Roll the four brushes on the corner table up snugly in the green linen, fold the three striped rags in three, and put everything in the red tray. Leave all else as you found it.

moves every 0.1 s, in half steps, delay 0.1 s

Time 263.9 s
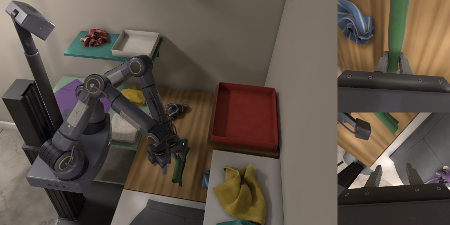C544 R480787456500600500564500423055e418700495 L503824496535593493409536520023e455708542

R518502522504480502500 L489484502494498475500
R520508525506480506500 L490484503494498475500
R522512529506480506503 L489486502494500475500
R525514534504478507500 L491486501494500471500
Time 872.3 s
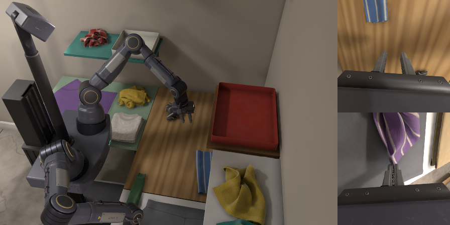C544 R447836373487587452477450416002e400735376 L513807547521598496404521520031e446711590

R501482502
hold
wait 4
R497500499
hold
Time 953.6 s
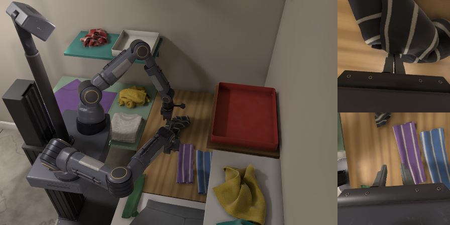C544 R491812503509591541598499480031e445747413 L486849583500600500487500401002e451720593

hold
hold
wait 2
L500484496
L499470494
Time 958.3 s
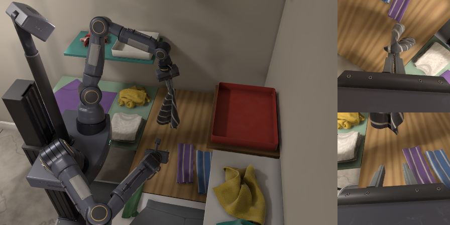C544 R479809500518557580598500479041e425771389 L491763563515599493406512468002e409684587

R493496500511500498500e484534496 L492464475498530492500
R493496500510500497500 L493466474498528492500
R494496501510500497500 L494468475496528493500
R495496503511500498500 L494474478496528493500
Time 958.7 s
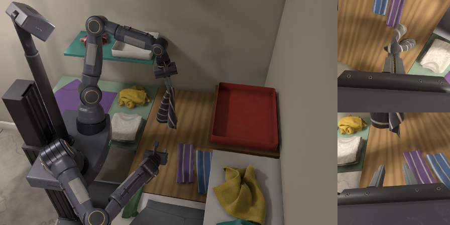C544 R478809500519550584598499479041e422777387 L490755558518597487402517489002e405682586

R496496500511500498500 L494478483496526493500
L494484490497516495500
hold
L497498499500502500500
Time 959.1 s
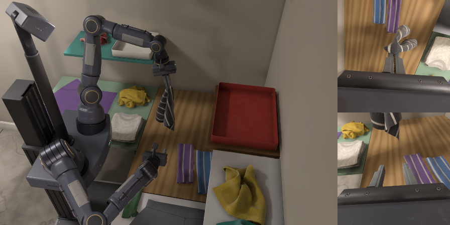C544 R477808501519545587598500479041e419782387 L489752555520596482402521503002e402682585

R498500501
hold
hold
hold
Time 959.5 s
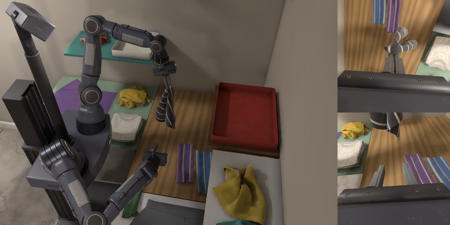C544 R477808501519545587598500479041e419782387 L489752555520596482402521503002e402682585

hold
hold
hold
hold
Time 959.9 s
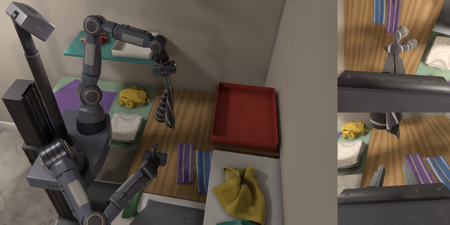C544 R477808501519545587598500479041e419782387 L489752555520596482402521503002e402682585

hold
hold
hold
hold
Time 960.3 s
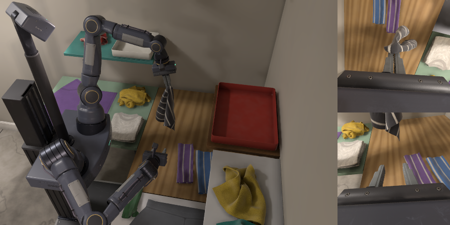C544 R477808501519545587598500479041e419782387 L489752555520596482402521503002e402682585

hold
hold
hold
hold
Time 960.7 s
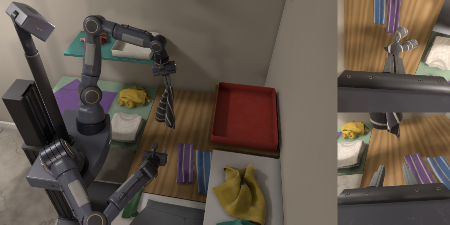C544 R477808501519545587598500479041e419782387 L489752555520596482402521503002e402682585

hold
hold
hold
hold
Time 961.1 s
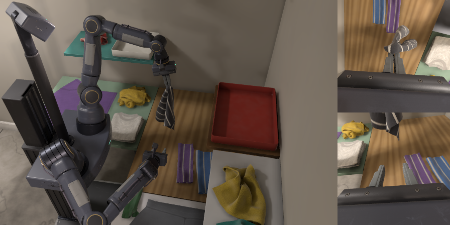C544 R477808501519545587598500479041e419782387 L489752555520596482402521503002e402682585

hold
hold
hold
hold
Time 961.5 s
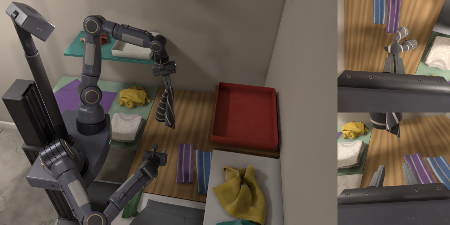C544 R477808501519545587598500479041e419782387 L489752555520596482402521503002e402682585

hold
hold
hold
hold
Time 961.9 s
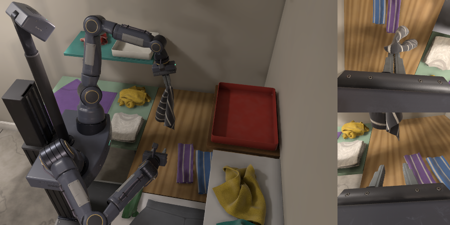C544 R477808501519545587598500479041e419782387 L489752555520596482402521503002e402682585

hold
L497498499505512497500
L498498497510524497500
L498496497510530497500
L499496498510532497500
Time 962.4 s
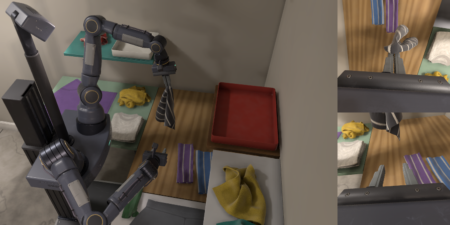C544 R477808501519545587598500479041e419782387 L489752554519597484404522515002e403682585

L496494498510530497500
L496494498511530495500
L496496498511530495500
L496496498511530498500
